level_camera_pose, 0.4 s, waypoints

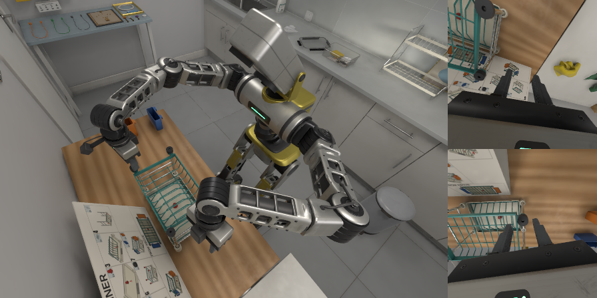R -273 603 385, 0 100 0, -74 0 67, 42. L -6 590 138, -5 98 -17, 72 -8 -69, 42. Base. Camera 852, 5 79 60, 100 -7 0
R432651346500600500426500567042 L498648284495598483572492431042 B500500500

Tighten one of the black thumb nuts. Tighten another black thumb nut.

L490647287496599488600503491042
